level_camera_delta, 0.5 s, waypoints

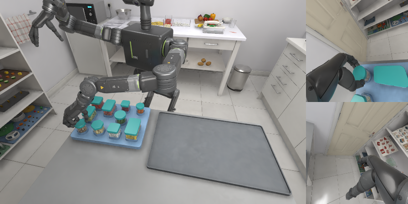R -534 274 801, 0 100 0, -77 0 -63, 96, tips 15 -12 123, 21 106 124, 4 106 125, -13 107 122, -28 104 102. L -354 553 496, 0 100 0, 93 -1 36, 45, tips 18 -16 124, 23 -76 125, 7 -76 125, -10 -43 56, -22 -42 51. Base. Camera 644, 0 65 76, 100 0 0

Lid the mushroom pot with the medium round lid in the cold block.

R500500500t500500500 L500503501500500500469t500486498i499507499m500506499r500500500l500500500 B500500500
